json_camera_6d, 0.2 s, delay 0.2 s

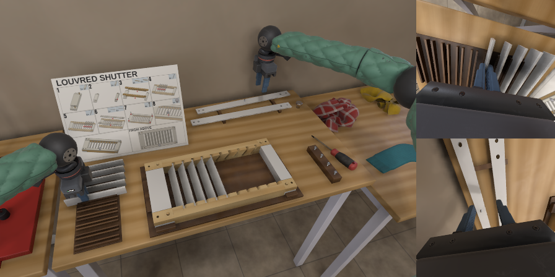R 228 -225 1130, -1 72 69, 32 66 -68, 47. L -382 177 816, -1 71 70, -28 -67 68, 5. Base. Camera 736, 1 -72 -70
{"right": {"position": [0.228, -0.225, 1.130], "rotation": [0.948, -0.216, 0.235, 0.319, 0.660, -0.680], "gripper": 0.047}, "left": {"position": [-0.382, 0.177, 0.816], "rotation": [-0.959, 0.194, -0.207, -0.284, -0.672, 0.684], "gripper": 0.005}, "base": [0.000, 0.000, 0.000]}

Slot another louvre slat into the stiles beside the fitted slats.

{"right": {"position": [0.228, -0.225, 1.131], "rotation": [0.948, -0.214, 0.236, 0.319, 0.660, -0.680], "gripper": 0.047}, "left": {"position": [-0.368, 0.141, 0.784], "rotation": [-0.947, 0.221, -0.233, -0.320, -0.673, 0.666], "gripper": 0.000}, "base": [0.000, 0.000, 0.000]}
